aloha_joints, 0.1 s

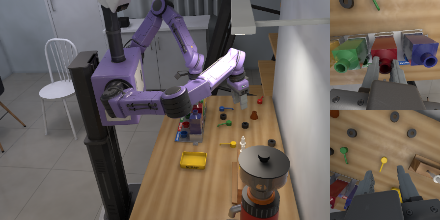R joints 105 35 86 87 -49 -106 63, 572 -129 232, 14 6 -99, 39 -92 0, 46. L joints 146 9 44 116 -23 -58 55, 391 38 163, 0 0 -100, -39 -92 0, 24. Torso joints 705. Base. Camera 370 -1279 905, -9 86 -51, 99 5 -10
[2.550, 0.160, 0.763, 2.027, -0.406, -1.016, 0.965, 0.26, 1.827, 0.611, 1.503, 1.526, -0.860, -1.844, 1.092, 0.49, 0.705, 0.000, 0.000, 0.000]

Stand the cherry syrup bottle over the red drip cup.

[2.531, 0.147, 0.754, 2.025, -0.420, -0.996, 0.959, 0.00, 1.827, 0.612, 1.503, 1.528, -0.860, -1.844, 1.093, 0.49, 0.705, 0.000, 0.000, 0.000]
